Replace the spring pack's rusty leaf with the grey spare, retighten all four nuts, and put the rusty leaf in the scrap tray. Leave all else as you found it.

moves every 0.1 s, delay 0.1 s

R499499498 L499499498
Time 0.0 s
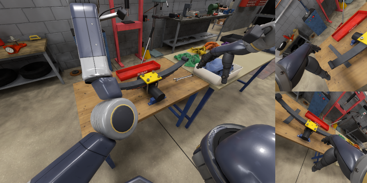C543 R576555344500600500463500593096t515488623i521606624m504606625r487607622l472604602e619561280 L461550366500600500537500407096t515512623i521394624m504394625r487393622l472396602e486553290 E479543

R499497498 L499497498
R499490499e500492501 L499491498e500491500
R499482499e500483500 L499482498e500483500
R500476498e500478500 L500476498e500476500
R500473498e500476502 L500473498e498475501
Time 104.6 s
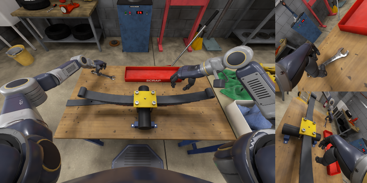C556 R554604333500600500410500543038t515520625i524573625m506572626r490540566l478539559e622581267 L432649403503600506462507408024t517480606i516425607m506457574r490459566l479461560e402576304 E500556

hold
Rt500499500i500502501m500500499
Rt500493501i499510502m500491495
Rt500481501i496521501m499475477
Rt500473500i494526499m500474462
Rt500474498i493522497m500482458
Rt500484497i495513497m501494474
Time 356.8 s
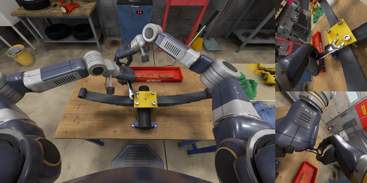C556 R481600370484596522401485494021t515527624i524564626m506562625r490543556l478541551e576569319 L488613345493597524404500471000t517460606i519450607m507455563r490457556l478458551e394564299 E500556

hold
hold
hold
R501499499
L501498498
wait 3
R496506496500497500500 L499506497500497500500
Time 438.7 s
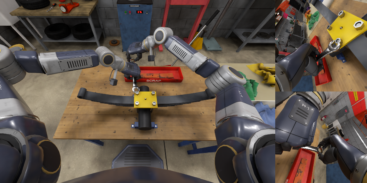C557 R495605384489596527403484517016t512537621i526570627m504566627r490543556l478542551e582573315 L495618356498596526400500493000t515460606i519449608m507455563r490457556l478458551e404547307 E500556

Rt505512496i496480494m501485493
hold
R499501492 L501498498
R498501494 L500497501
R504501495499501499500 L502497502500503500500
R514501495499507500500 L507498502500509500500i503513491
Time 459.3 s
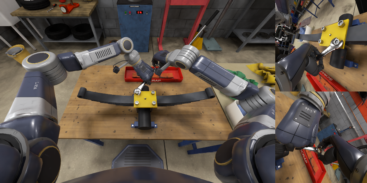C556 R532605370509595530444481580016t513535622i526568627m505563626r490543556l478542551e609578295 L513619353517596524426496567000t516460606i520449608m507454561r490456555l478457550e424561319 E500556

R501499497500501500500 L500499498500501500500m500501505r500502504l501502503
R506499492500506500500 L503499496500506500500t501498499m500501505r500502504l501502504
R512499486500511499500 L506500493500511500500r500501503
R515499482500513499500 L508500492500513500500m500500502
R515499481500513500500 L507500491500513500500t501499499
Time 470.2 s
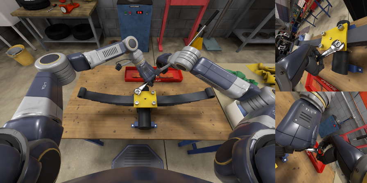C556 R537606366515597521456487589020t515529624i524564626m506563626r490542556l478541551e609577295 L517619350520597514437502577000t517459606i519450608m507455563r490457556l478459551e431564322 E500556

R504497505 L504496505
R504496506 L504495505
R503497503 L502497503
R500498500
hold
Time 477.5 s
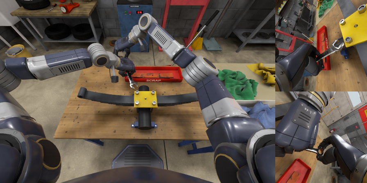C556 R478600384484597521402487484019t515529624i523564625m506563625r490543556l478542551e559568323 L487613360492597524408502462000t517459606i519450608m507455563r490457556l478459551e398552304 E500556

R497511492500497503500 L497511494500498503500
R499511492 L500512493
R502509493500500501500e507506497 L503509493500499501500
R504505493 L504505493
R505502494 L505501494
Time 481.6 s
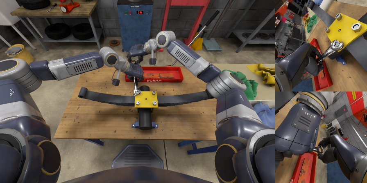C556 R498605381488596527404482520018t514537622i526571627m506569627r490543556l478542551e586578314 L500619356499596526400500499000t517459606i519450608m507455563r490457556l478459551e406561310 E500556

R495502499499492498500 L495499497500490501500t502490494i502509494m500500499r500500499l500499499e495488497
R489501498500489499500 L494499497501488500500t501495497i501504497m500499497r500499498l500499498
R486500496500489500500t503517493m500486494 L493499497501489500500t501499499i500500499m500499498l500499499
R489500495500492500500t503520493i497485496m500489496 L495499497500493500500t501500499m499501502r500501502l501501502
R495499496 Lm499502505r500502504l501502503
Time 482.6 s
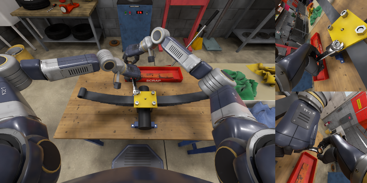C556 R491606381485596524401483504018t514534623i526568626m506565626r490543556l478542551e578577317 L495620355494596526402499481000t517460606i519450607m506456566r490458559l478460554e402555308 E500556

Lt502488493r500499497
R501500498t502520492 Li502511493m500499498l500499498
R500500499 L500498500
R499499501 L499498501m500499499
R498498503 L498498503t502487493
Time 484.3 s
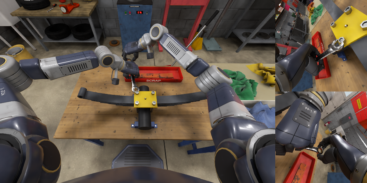C556 R489604385485596524401483504018t514534623i526568626m506565626r490543556l478542551e572575319 L493617360494596526402499481000t517459606i519450608m506455563r490457556l478458551e402556307 E500556

R498485503e494487505 L498485503
R498490497499501499500 L497488496499501500500
R497500487497503500500 L493497485496503500500
R494512478494505500500 L488506475493505500500
R491517471491507500500 L485509468491507500500
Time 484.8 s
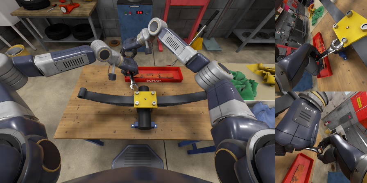C556 R487601383486597521402484508018t514534623i526568626m506565626r490543556l478542551e573573319 L490613357495597522401498484000t517459606i519450608m506455563r490457556l478458551e399555304 E500556

R490520467490508500500 L483510464490508500500e486512486
R491520466490508500500t501521491 L482510463490509500500e486509485
R492518469491507500500 L485509466491508501500
R494515475492506501500 L488507472492506501500
R496509483495504501500e503504498 L492505482494504500500
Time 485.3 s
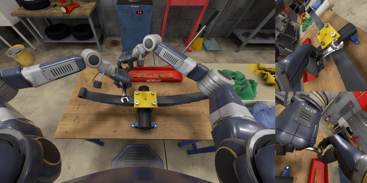C556 R483611367488599506404487523018t514534623i526568626m506565626r490543556l478542551e577578317 L482619340497600507400497498000t517459606i519450608m506455563r490457556l478458551e392559298 E500556

R499504491 L497502491
hold
R501500499500500500500 L500499499499500501500
hold
hold
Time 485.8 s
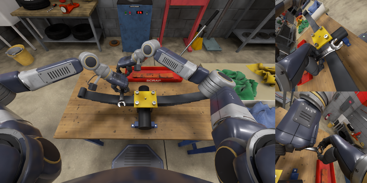C556 R481614363487599502405487527018t513534623i526568626m506565626r490543556l478542551e578579316 L479620335497600501400497502000t517459606i519450608m506455563r490457556l478458551e391561296 E500556

hold
R501504499500500500500 L500504499501501500500
R501509499500501500500 L500509499
R501511499 L500511499500501500500
R502511499500501500500 L500511499500502500500
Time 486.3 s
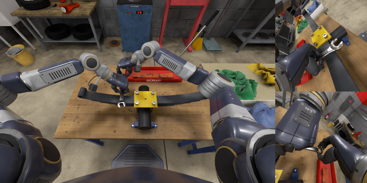C556 R481617363487599502405487528018t513534623i526568626m506565626r490543556l478542551e578581315 L479623335496600502400496503000t517459606i519450608m506455563r490457556l478458551e391563296 E500556

R502510499500502500500 L500510500e502503502
R501508498 L500508499500501500500
R501505498 L501504499
hold
hold
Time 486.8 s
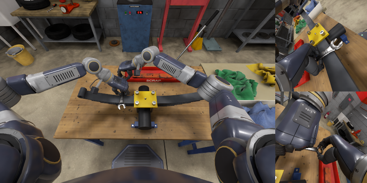C556 R482621363487599502406487530018t513534622i526568626m506565626r490543556l478542551e578584314 L479627335496600502400496505000t517459606i519450608m506455563r490457556l478458551e391565296 E500556

hold
L500499499t502491494i502508494m500501501l500501501
Lt501501498i500497498m500501505r500501504l501502502
Lt500512500i498484500m500501508l500501505
Lt500517500i498482500m500501509r500502505l501501505
Lt500514501i498482500m500500507r500501503
Lt500509502i498488499m500500507
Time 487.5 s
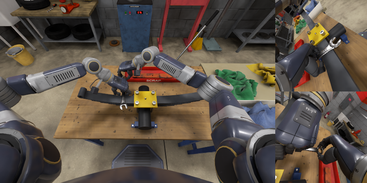C556 R482621363488599502405487530017t512534622i526568626m506566627r490543556l478542551e578584314 L479627335497600502400496505014t517473606i517431608m506457571r490459562l478460556e391565296 E500556

Lt500503501r500500502l500500502
Lt500502500m500499504r500500502
L501498499i500502500r500500502l500500502
L502493499i501504500r500500502
R501499498 L502490497
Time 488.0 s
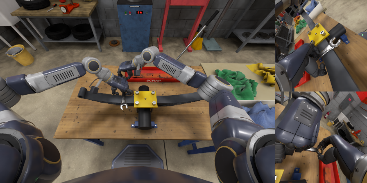C556 R482621363487599502406487530017t512535622i526568626m506566627r490543556l478542551e578584314 L479626335496600502400496505021t517477606i516426607m506456576r490459564l478460559e391564296 E500556

R501499496t504521492i497487497 L502490495500499500500i500504500m500500499l501501501
R501499491 L502493492m500501498r500501501
R500499487 L502496489499498499500
R500499485 L502499487499498499500
R501499485 L502500487499498500500
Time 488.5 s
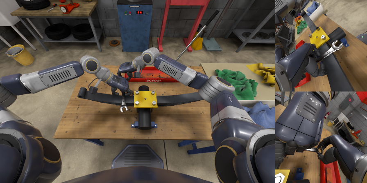C556 R482621358487599502405487530017t512535622i526568627m506566627r490543556l478542551e580584313 L480623331497600501400497503018t517477606i517430607m506457575r490460566l479461560e390563294 E500556

R501500489e504499499 L502500490500498500500i500499500
R500500495
hold
R500499499 L500499499
R501499499t505521492
Rt503511496i499493498m500495498 Lt499504500i499496500
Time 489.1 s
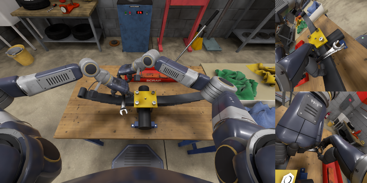C556 R482621356487599502405487530017t512535622i526568627m506566627r490543556l478542551e582584313 L480623328497600500400497501019t517477606i517429607m506457575r490460566l479461560e389563293 E500556

Rt499500500i500499500m500499500
Rt500499500i500502500m500501500
Rt500497500i499503500m500503500 Lt500501500i500499500
Rt500497500i499504500m500504500
Rt501491500i499507499m500507499r500499502l500499501
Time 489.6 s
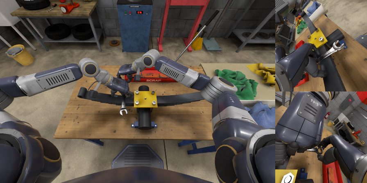C556 R482621356487599502405487530024t512531623i525571627m506569627r490543556l478542551e582584313 L480623328497600500400497501024t516481606i516425608m506457575r490460566l479461560e389563293 E500556

Rt502490501i499506499m500507499r500498504l501498505
Rt502491501i499503499m500504499r500499503l500499503
Ri499500499r500499506l501499505
Rt501497501i499498500l501499504
Rr500499505
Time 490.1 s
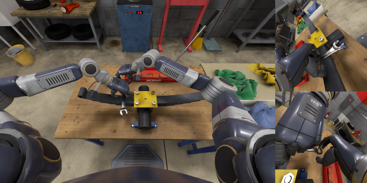C556 R482621356487599502405487530040t514520624i524575625m506575626r490541563l478540557e582584313 L480623328497600500400497501024t516481606i516425608m506457575r490460566l479461560e389563293 E500556

Ri500499500r500500502l500499502
Rr500500502
Rl500500501
R500496499 L501496499e501495502
R500491499 L501491499
R501484499 L501485499
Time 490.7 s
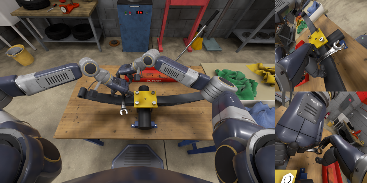C556 R482619356487599502406487530040t514520624i524574625m506575626r490540566l478539560e581583313 L480621328497600501400497501024t516481606i516425608m506457575r490460566l479461560e389561293 E500556

R501478499 L500478499
R500478498 L500478499
R500483498 L501483498
R501490499 L500490499e500492501
R501495499 Le501496501
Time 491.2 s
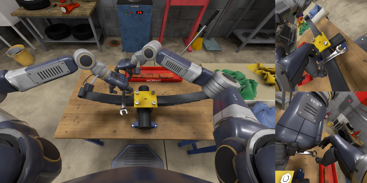C556 R482610356487599502405487530040t514520624i524574625m506575626r490540566l478539560e581579315 L480612328498600501400498501024t516481606i516425608m506457575r490460566l479461560e389556293 E500556

hold
L501499499
hold
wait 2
Rt500496501i499505501m500495498
Rt500487502i497515502m499482487
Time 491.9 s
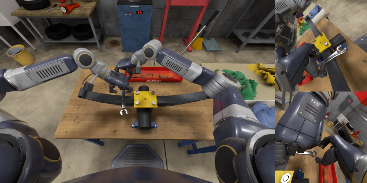C556 R482610356487599502405487530041t514519625i524575626m506574625r490540566l478539560e581579315 L480612328497600500400497501024t516481606i516425608m506457575r490460566l479461560e388556293 E500556

Rt500477500i494523500m499470467
Rt501474498i493522498m500475458
Rt501480497i494517497m501488464
Rm501498480
hold
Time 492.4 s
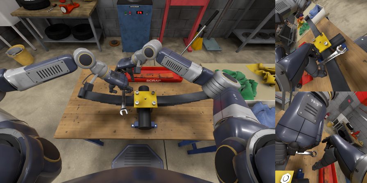C556 R482610356487599502405487530071t515489623i515605624m506544577r490540566l478539560e581579315 L480612328497600500400497501024t516481606i516425608m506457575r490460566l479461560e388556293 E500556

Rm500500497
R500499498t500503501i500496501 L498499500500499500500t499505501i499496501
R500500491500497500500t500511501i500488501 L488493505500493500500t499505502
R499501483500493499500i500488500 L476486511500487499500i499496501
R499501478500490499500t500512500e501500500 L467482514500484499500e485490475
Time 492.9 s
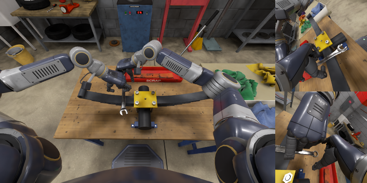C556 R481610352488599501404488525056t515497625i515592626m506544574r490540566l478539560e582580314 L475609331498600500400498491031t515485608i516421609m506457575r490460566l479461560e385555288 E500556

R498502477500489499500t500509496i500492489 L464481515500483500500e486487474
R499502477501489498500t500511490i501488482 L464481516500482500500e487489474
R499502475501489498500t501512483i501489484 L464480517500482499500e490489476
R499503473500488498500t500509486i501490491 L464480518501481499500
R498506467501486498500t500511491i501491498 L461478525501478499500i497498500
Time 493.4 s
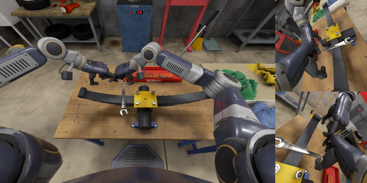C556 R481612339491600498401491505031t516514610i516576608m506544574r490540566l478539560e582580315 L454598340499600501409500459031t515485608i517422609m506457575r490460566l479461560e378549273 E500556

R499504476503489499500t501510497i501495500 L464481517499480500500i498499500
R500507479501490499500t500502500i500499500 L465482516500481500500i499500500e497487485
R500509481501491499500t500503499i501495499m500500499r500500499l501500499 L469489514500484500500i499500500e498489488
R499509484501492500500i500499500m500499500r500499500l501500500 L475496512500487500500e499495493
R500506490500496500500i500499500 L486499506500492500500e500498497
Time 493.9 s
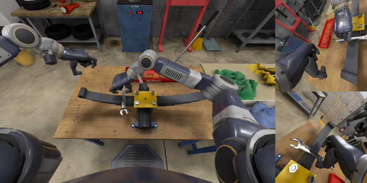C556 R480616329493600500401493486019t516522606i517568607m506544574r490540565l479539559e581583314 L436591349500600500427500432032t515485608i515420609m506457575r490460566l479461560e377544266 E500556

Ri500499500 L496500502
Rt501505499i501494498m500500498r500501498l500500498
R501499499t500501500i500499500m500501500r500501500l499500500 L501499499
R501499499500499500500t501500501i500502501l500500501 L501499498
Rl500500501
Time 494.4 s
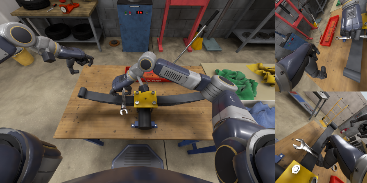C556 R480616328493600499401493485016t517525606i517567607m506544574r490540565l478539559e581583314 L435591350500600500429500430032t515485608i515420609m506457575r490460566l479461560e377544266 E500556

R501500499500500500500m500500501
R501501499500501501500
R504505498500503503500
R506510498500505506500
R507513499500505507500
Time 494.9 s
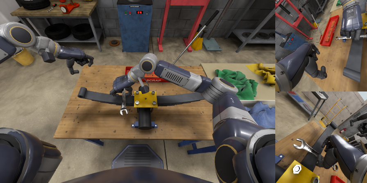C556 R481619328488599499401488489018t517524607i517569608m506544574r490541566l478539559e584587310 L435591350500600500429500430032t515485608i515420609m506457575r490460566l479461560e377544265 E500556

R505512499500503505500e510513487
R503510499500502503500e505507492
R501508499
hold
R501501499
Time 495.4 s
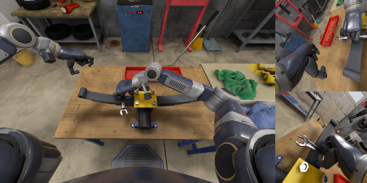C556 R482624328483599500402483493018t517524607i517569608m506544574r490541566l478539559e587592306 L435592350500600500429500430032t515485608i515420609m506457575r490460566l479461560e377544266 E500556

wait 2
Rt500504500i500496500
Rt500505500i500495500
Ri500495500
Ri500495500
Ri501495500
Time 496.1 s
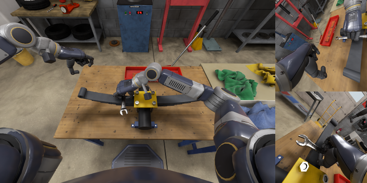C556 R482624328483599500402483493010t517529606i518564608m506544574r490541566l478539559e587592306 L435592350500600500429500430032t515485608i515420609m506457575r490460566l479461560e377544266 E500556

Rt500502500i501495500
Rt500503500i501494500
Rt500504500i500500499
Rt500501499i500497498
Rt501504497i501494496m500500497r500500498l501500498
